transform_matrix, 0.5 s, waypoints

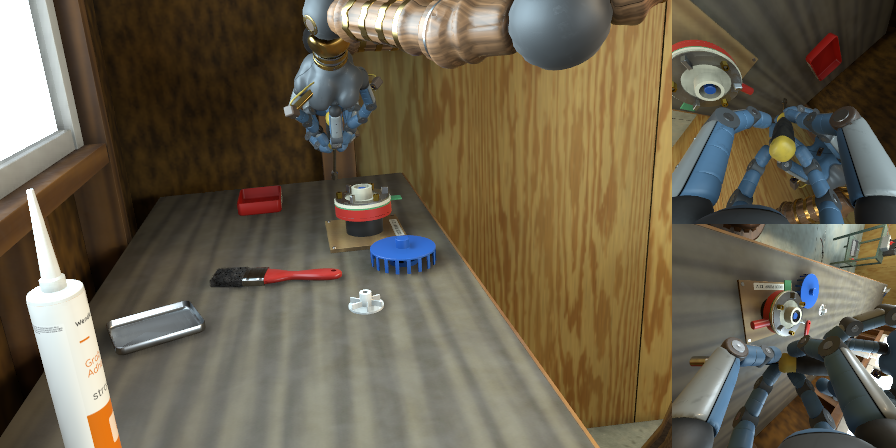R 653 -428 1113, 8 71 -70, 75 42 51, 23, tips 0 -19 174, 24 -4 177, -3 23 176, -18 -1 174. L 660 -380 1161, -8 -67 -74, 99 -11 -1, 56, tips 0 38 179, 38 0 179, 0 -38 179, -38 0 179. Base. Camera 863 868 1383, -14 -94 -32, -98 18 -9
right matrix: -0.655 0.751 0.081 0.653 0.570 0.422 0.705 -0.428 0.495 0.508 -0.704 1.113; gripper: 0.023; thumb: 0.000 -0.019 0.174; index: 0.024 -0.004 0.177; middle: -0.003 0.023 0.176; ring: -0.018 -0.001 0.174
left matrix: 0.079 0.994 -0.080 0.660 0.734 -0.112 -0.670 -0.380 -0.675 -0.006 -0.738 1.161; gripper: 0.056; thumb: 0.000 0.038 0.179; index: 0.038 0.000 0.179; middle: 0.000 -0.038 0.179; ring: -0.038 0.000 0.179
base: 0.000 0.000 0.000

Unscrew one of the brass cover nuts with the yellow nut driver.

right matrix: -0.655 0.751 0.081 0.653 0.570 0.422 0.705 -0.427 0.495 0.508 -0.705 1.113; gripper: 0.008; thumb: 0.000 -0.016 0.172; index: 0.005 0.004 0.166; middle: 0.002 0.007 0.168; ring: -0.007 0.003 0.168
left matrix: 0.079 0.994 -0.075 0.659 0.734 -0.109 -0.671 -0.382 -0.675 -0.002 -0.738 1.158; gripper: 0.043; thumb: 0.000 0.029 0.179; index: 0.030 0.000 0.179; middle: 0.000 -0.030 0.179; ring: -0.030 0.000 0.179
